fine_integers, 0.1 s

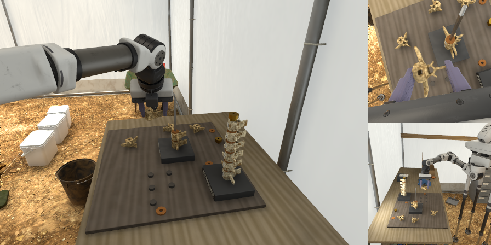R 693 -217 214, 31 36 -88, 76 -65 0, 55. Base. Camera 293 -732 502, 64 62 -45, 70 -72 0
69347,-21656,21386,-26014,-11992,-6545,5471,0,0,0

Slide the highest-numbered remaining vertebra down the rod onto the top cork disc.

73408,-22585,24586,-25674,-12522,-6460,4471,7,4,0
